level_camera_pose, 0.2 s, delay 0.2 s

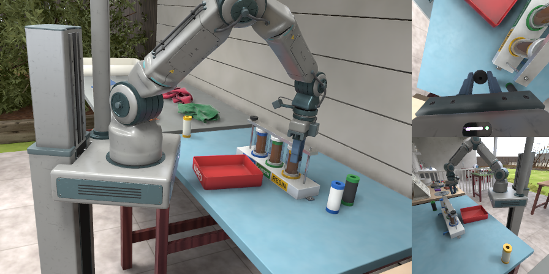R 300 390 967, -1 100 0, 52 0 85, 31. Base. Camera 557, 3 34 94, 100 -7 0
R575597492499600500552500585031 B500500500

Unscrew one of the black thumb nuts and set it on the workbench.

R573611489499600500575500566026
